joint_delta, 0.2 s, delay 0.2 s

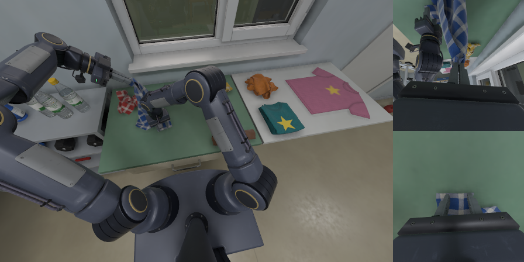R joints -36 65 2 76 -24 55 35, 466 113 774, 1 -2 -100, -31 95 -2, 41. L joints 19 30 18 68 17 78 -103, 555 198 1048, 12 -71 -69, 99 -1 17, 2. Torso joints 435. Base. Head -10 60. Camera 38 -10 1432, 49 -9 -87, -18 -98 0

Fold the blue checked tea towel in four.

R505498498506498494497486 L500500500500500500500498 B500500500
